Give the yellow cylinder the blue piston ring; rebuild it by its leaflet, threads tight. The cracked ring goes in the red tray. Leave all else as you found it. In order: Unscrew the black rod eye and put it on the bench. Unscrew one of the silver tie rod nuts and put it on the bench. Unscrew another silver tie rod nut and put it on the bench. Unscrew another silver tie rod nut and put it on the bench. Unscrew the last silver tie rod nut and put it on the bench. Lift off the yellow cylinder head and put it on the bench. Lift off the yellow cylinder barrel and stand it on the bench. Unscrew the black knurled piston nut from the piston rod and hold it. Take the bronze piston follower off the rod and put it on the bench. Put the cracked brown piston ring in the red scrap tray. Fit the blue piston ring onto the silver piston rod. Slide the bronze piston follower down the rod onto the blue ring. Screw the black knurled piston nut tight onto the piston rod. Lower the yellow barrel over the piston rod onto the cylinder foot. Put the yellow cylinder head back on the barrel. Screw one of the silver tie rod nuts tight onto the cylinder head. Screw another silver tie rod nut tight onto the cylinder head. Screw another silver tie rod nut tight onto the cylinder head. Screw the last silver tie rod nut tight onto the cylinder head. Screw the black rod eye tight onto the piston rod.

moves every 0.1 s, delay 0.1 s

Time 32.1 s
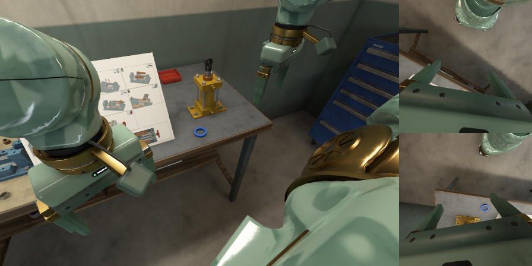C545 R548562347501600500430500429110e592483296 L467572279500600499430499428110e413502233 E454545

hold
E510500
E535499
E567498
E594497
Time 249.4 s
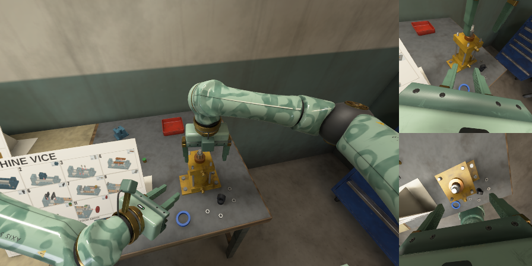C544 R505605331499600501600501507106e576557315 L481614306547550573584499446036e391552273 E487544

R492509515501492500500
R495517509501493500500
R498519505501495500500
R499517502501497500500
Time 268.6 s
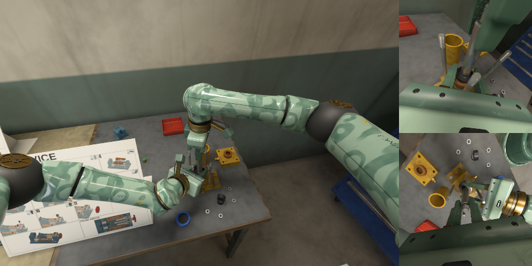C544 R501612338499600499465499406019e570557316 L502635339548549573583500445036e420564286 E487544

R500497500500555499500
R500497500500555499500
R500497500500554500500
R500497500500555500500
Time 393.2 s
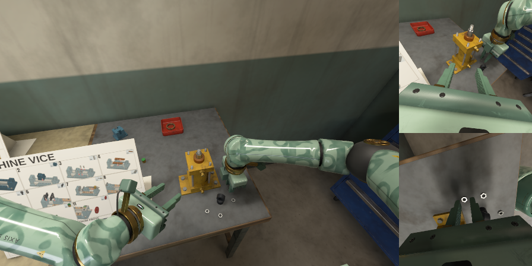C544 R530648329499600500521501402021e593573302 L480614306548549573584500445048e390554272 E487544

hold
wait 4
R500500501
hold
hold
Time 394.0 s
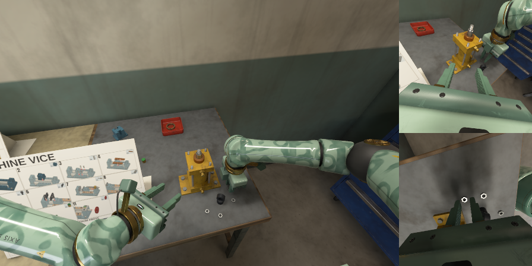C544 R530648330499600501521501402021e593573302 L480614306548549573584500445048e390554272 E487544

hold
R501505501
R501510502500499500500
R500510501
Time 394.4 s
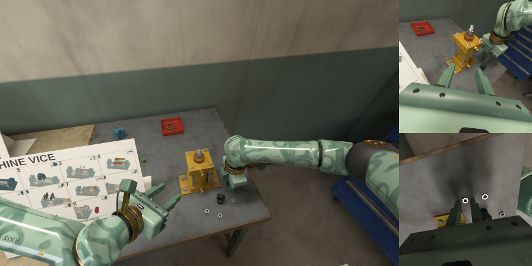C544 R530650330499600501521501402021e593573302 L480614306548549573584500445048e390554272 E487544

R499507500
R500504499
hold
hold
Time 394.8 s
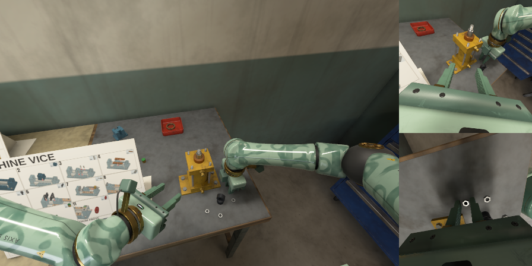C544 R530653330499600501522501402021e592575302 L480614306548549573584500445048e390554272 E487544

hold
R500500500500500500486
hold
hold
R500499500
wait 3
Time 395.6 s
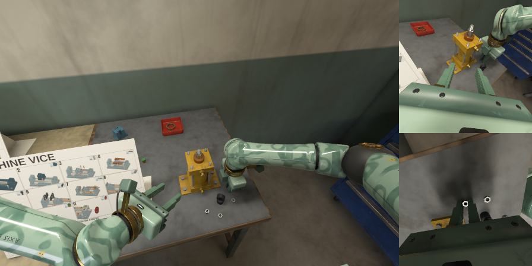C544 R530653330499600501522501402012e592575302 L480614306548549573584500445048e390554272 E487544

R500487500500488500500
R500474500500475500500
R500466499500463500500
R500462499500453500500
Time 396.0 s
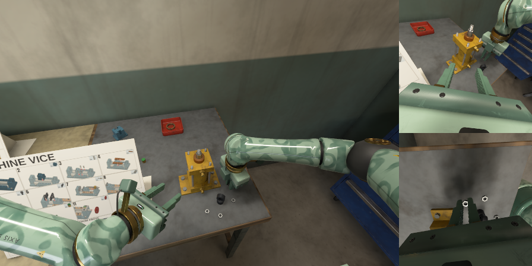C544 R530643330499600501554501416012e594570303 L480614306548549573584500445048e389554272 E487544

R499460500499448500500
R498460500499447500500
R492461500500447500500
R485463499500447500500
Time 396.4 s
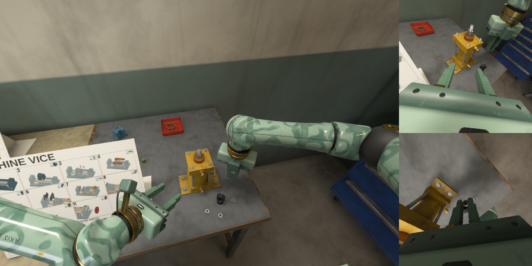C544 R529628330499600501596501472012e596564304 L480614306548549573584500445048e389554272 E487544

R478467498500447500500
R473470498500447500500
R470473498500448500500
R468476498500447500500
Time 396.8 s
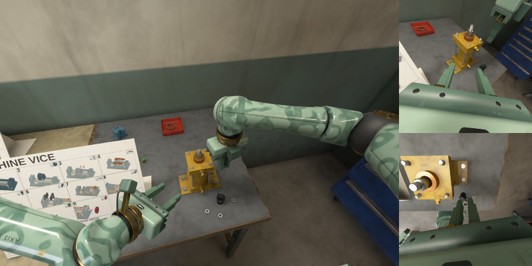C544 R519614330499600500586500551012e590559309 L480614306548549573584500445048e390554272 E487544

R466481498500447500500
R464484498500448501500
R465491498500452501500
R469497497500457501500
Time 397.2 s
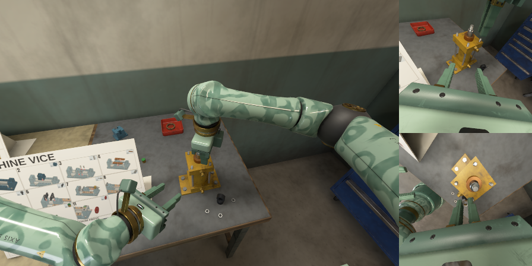C544 R504606329500600500523500597012e575558314 L480614306548549573584500445048e390554272 E487544

R478505497501465501500
R488512499501475500500
R495515499500486500500
R498513499
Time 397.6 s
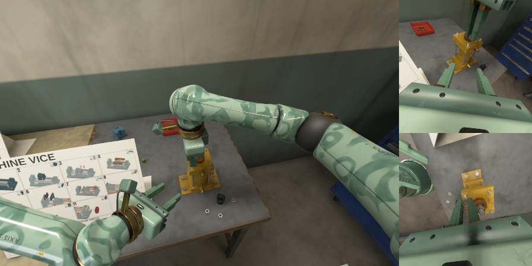C544 R495609329500600500475500597012e565563315 L480614306548549573584500445048e390554272 E487544

R500508500
hold
hold
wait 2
R500500499501491500500
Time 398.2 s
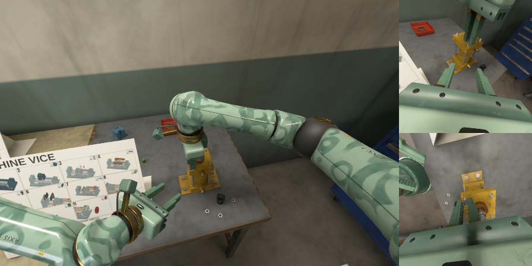C544 R495612329500600500474500597012e565566313 L480614306548549573584500445048e390554272 E487544

R500501500501482500500e499509496
R500501500501482500500
R500502500500488500500e498510496
R500504500500494500500
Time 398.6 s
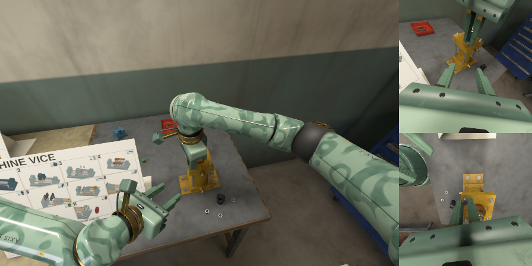C544 R495613329500600501455499590012e564569312 L480614306548549573584500445048e390554272 E487544

R500506499500498500500e498513494
R500504499
hold
hold
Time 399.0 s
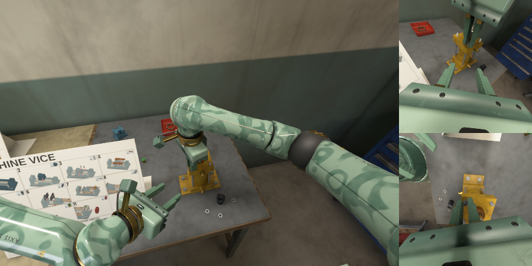C544 R495614329500600501450499587012e563574311 L480614306548549573584500445048e390554272 E487544

R500501500500524500500
R500501500500548500500
R500501500501555499500
R500501500500556499500
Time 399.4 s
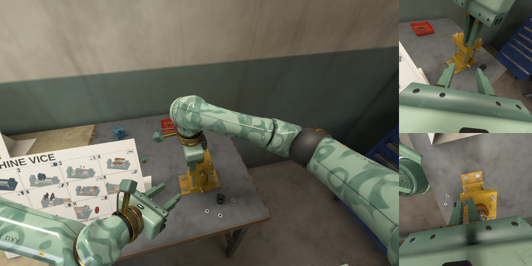C544 R495614329499600501484499599012e564571312 L480614306548549573584500445048e389554272 E487544

R500501500500556500500e502491504
R500501500500557500500
R500501500500556499500
R500501500500556499500
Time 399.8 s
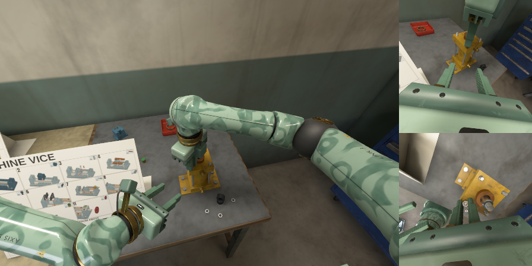C544 R495614329500600501572499569012e564564314 L480614306548549573584500445048e389554272 E487544

R500501500500556499500
R500500500500556499500
R500500500501557499500
R500500500501556499500e500491502
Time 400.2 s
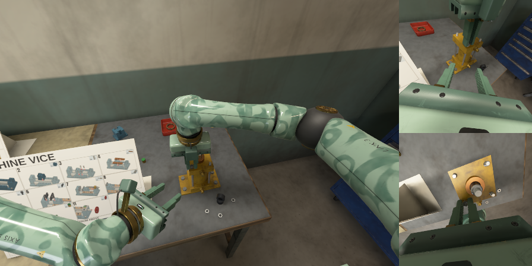C544 R495614329501600500600499500012e565560316 L480614306548549573584500445048e389554272 E487544

R500500500500555500500
R500500500500555500500
R499500500500556500500
R499500500500556500500
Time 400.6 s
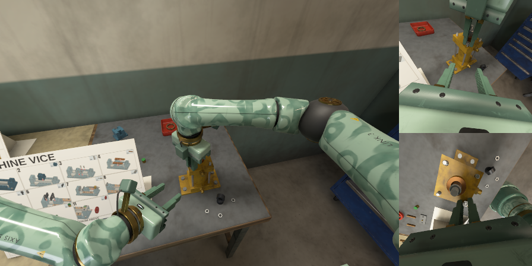C544 R495615329500600499565499424012e565556317 L480614306548549573584500445048e389554272 E487544

R499500500500556500500
R499500501500556500500
R499500501500555500500
R499500501500556500500
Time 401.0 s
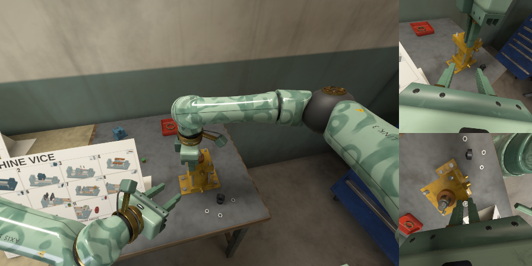C544 R495615329500600499485499401012e565550318 L480614306548549573584500445048e389554272 E487544

R499499501500556500500
R499499501501556500500
R499499502501556500500
R499499502501552500500
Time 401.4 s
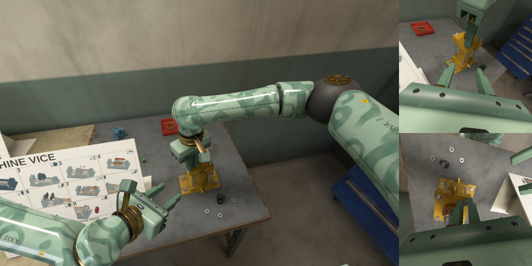C544 R495615329499600500410499457012e564543318 L480614306548549573584500445048e389554272 E487544

R499499502501531500500
R499499502500511500500
hold
hold
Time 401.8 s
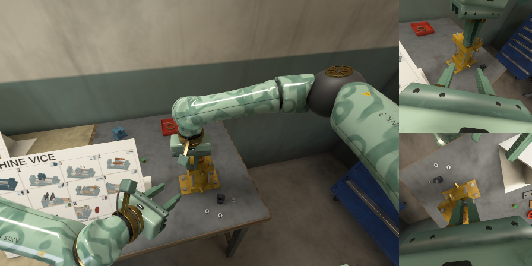C544 R495615329499600500400499495012e563541318 L480614306548549573584500445048e389554272 E487544

R499499502501499501510
R499499502501499501509
hold
hold
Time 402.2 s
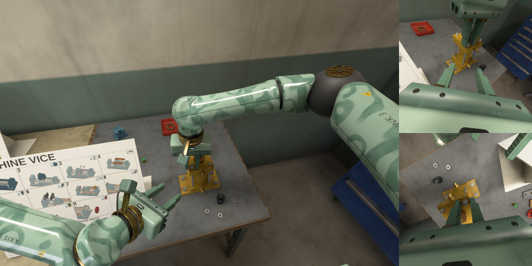C544 R495615329499600500400499496021e564541318 L480614306548549573584500445048e390554272 E487544

R500499499500496500500
R500499499500480500500
R500500500500463500500
R501501500500452500500
